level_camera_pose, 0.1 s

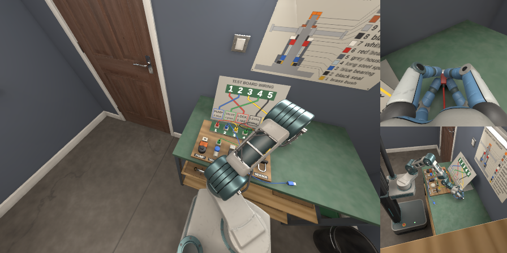R 633 662 462, 72 55 42, 2 59 -81, 20, tips 0 -19 155, 13 0 154, 0 21 156, -21 0 156. Base. Head 20 52. Camera 707, 0 79 61, 100 0 0
R658665366572555542502559419020t500500500i500500500m500500500r500500500 B500500500 E500500

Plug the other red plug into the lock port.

R658659366572555542501559419006i499500500m500496498r504500498
